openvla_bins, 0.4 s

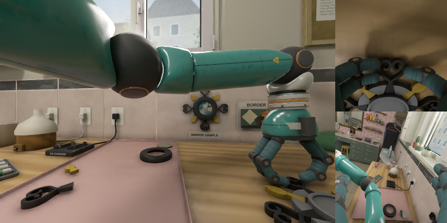R 239 -330 214, -98 7 16, 13 -32 94, 126, tips 0 -75 146, 12 74 147, -12 74 147. L 247 142 234, 4 100 -2, 100 -4 -7, 33, tips 0 27 130, 12 -23 131, -12 -23 131. Base. Head 6 0. Camera 1002, 0 -100 0

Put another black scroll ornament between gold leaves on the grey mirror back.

128 128 128 128 128 128 255 128 128 128 128 128 128 128 128 128 128 127 128 128 128 128 77 128 135 130 128 122 129 128 123 129 128 128 128 128 128
